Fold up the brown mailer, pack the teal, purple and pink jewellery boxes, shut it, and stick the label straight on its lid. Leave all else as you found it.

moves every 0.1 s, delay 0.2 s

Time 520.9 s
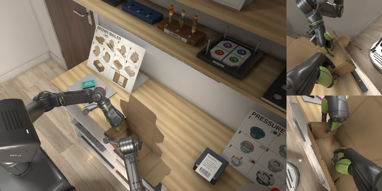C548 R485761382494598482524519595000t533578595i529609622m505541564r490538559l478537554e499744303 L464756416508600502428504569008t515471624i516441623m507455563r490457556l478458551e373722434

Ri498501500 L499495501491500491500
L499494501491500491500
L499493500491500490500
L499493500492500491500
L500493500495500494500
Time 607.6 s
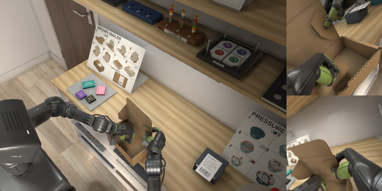C548 R508730395451549572579492560001t514542622i523558625m507558623r490543556l478542551e509734274 L482763402512599494410509458000t514460621i523452625m504454622r490458561l479460555e386726430

R501496506509498491500t501505498i500497499m500498499 L496520499m500494504
R502494506510498491500t500499500i500501500m500502500
R503493506510498491500t500498500i500503500m501504500 Lt501487496i498504498m499499501
R504494506509498491500t502502499i500500499m500502500 Lt503475489i497510495m499505497r500500499l500499499
R505496504508499492500t501501499i500501499m500503500 Lt504470485i496513493m499509495r500499498l500499498
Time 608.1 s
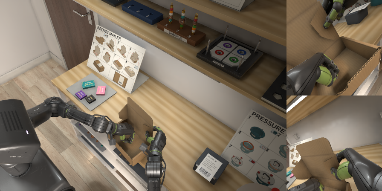C548 R509729396455546577575473560006t512538623i523560625m507558623r490543556l478542551e507735273 L483763403514599494410510458000t514461621i523453624m504455622r490458561l479460555e386726430

R506496504508499492500t501495500i500505500m500506501r500500501l500500501 Lt504472487i496512494r500499497
R506495504506499493500t502491500i500509500m500507501r500500503l500498504 Lt504477489m500508496l500499498
R506495505505500494500t503490501i501509501m500506502r500499503l500499503 Lm498509495r500499497l500499498
R507496506504501495500t503489500m500506501r500498507l501498505 Lt502476487i496516492
R507496507504500496500t503489500i501504501m500507501l500500503 Lt502475487
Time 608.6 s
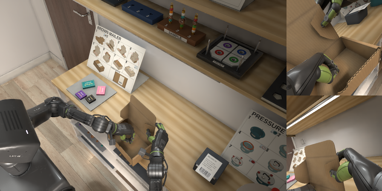C548 R511726398460542582568454557024t513528624i523568625m507566624r490542558l478540553e508734273 L482763402514599494410510458000t517453620i523450625m507456622r490457558l478459552e386726430

R507496507504500496500t502491499i500503500m500506500r500500504l500500503 Lt502479489i497514493m498507496r499499498l500499499
R507496506504500495500t501493500i500505500m499507500r500500502l500500502 Lt500487493i498509496m498503498r499499498l500499498
R505496506505500494500r500500502 Lt499495497i500505498m498499501r500499498
R505497506505500494500t500497500i500506500m500506500 Lt498504500i502501500m499495503r500499498l500499498
R504497505505500493500t499500500i500504500l501500501 Lt499508502i502497502m500494504r500500501l500500501
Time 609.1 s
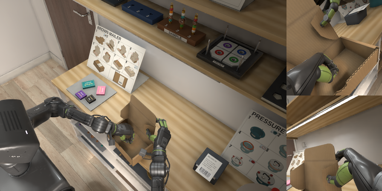C548 R515723400464538585563443553050t516510624i524575625m506575625r490541565l478540558e510733274 L482763402514599494410510458000t515452620i523451625m505455622r490456555l478457550e386726430

R504497504506500493500t500499500i500505500m500505500 Lt499507501r500501503l501502503
R504497504507500493500t500501500 Lt498506501r500502504l501502504
R503497504507501493500t499500500i500505500m500505500 Li502495501r500502504l501502503
R503497503506501492500 Li502495502r500501503l501501502
R503497503507500492500i500504500m500503500 Lt497506501i503494502m499493505
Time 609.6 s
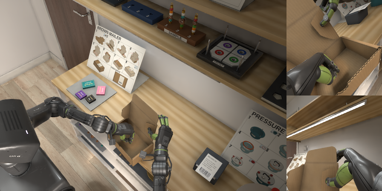C548 R516721402469533589555430545062t516505624i524582625m506582625r490541566l479540559e510733276 L483763403514599494410510458000t515455619i524453624m504456622r490458557l478459552e386726430

R502498502508500490500t498503501 Ll501500501
R500498501510500489500 Lm499492505r500500501
R499498501511500487500t496507501 Li503493502l500500501
R497499501512500485500t495509500i501498500m500498500 Lm498491505
R497500501513501485500t495519500i500494500m500494500r500500498l500500498 Lt496506501
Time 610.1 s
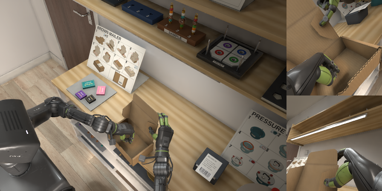C548 R517719402474524593541415534070t520501624i523586626m506586625r490541566l479540559e510733277 L483763403514599494410510458000t515456619i524454624m504456622r490458560l479460554e386726430

R496501501513501485500t494531498i500488499m500489498r500500497 Li503493503
R496501502514501484500t493536497i500486499m500488498l500500497
R496502502514501484500t492527498i501492500m500495499r500500497
R494508499513501485500t489516498i501492500m500495500r500500497l501501498 Lt497506501m498491505
R490515496511501488500t489504500m500496501l501501498
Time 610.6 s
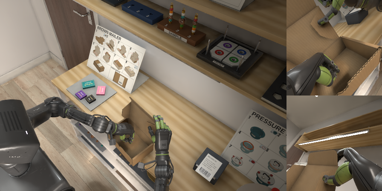C548 R515718400478510597517403514040t528520624i522576625m506574623r490541563l479540556e508736280 L483763403514599495410510458000t514457618i524453624m504456622r490458560l478460555e386726430

R490521496504501495500t489498501i501495500m500498501r500500497l501501498 Lm498491506
R492524497498501500500t491492502i501497500m500501501l500500498
R495519500497501501500t494489502m500501500r499501498 Lt498505502m498491506
Rt495489501i501493499
R500511504t495490501m500494499r500501501l500500501
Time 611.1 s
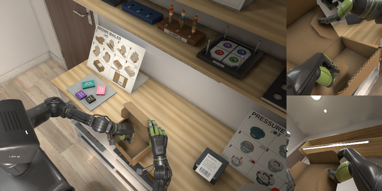C548 R510723397479502598507400503037t520529623i523583626m506579626r491541559l479541553e505740280 L483763403514599495410510458000t514458618i524453624m504456622r490458561l478460555e386726430

Ri500492499m500494499r500500502l500499502 Lm498490506
Rt495491501i500492500r500500503l500499503
Rr500499503
Rm500494499r500500503l501500502
Rr500500502l501500502
Rr500500502 Lt499504501
